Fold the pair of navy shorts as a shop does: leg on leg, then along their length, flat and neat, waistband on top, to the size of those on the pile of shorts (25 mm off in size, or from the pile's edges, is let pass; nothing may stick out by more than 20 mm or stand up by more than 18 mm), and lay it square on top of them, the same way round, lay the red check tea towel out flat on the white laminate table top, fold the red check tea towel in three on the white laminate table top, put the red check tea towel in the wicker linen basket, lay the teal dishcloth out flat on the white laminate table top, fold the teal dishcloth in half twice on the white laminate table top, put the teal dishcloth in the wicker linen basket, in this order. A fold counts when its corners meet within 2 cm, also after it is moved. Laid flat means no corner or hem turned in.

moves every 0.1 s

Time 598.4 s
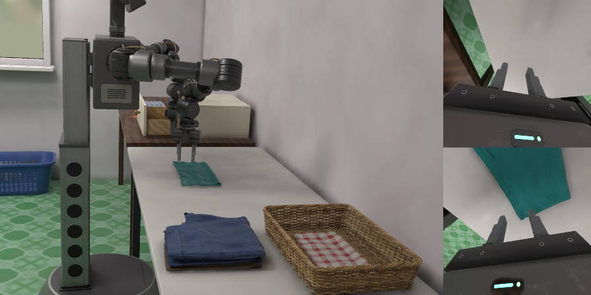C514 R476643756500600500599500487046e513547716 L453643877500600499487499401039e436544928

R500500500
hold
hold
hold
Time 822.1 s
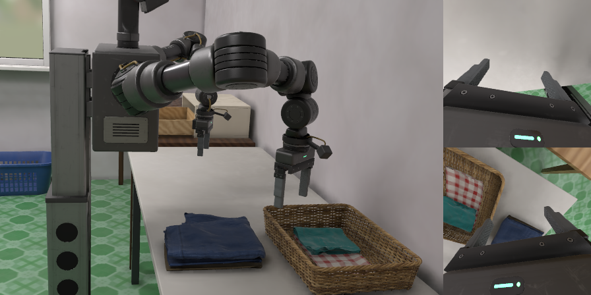C514 R553603540500600500439500421108e514518495 L494623720500600500484500401110e477527772

hold
hold
hold
hold
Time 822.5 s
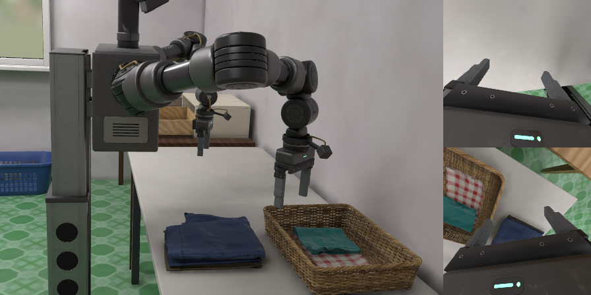C514 R553603540500600500439500421108e514518495 L494623721500600499484500401110e477527772

hold
hold
hold
hold
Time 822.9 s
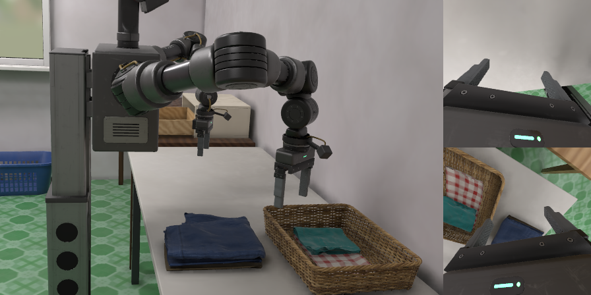C514 R553603540500600500439500421108e514518495 L494623720500600499484500401110e477527772

done
